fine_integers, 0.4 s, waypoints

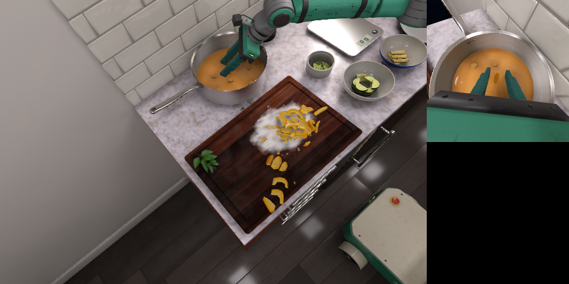R 809 299 52, 41 48 -78, 76 -65 0, 43. Camera 262 646 784, 42 -16 -89, -62 -77 -15
80859,29931,5227,-24729,-11374,-8745,4307

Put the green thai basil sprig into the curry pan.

78672,30397,12227,-24667,-11480,-8718,4307
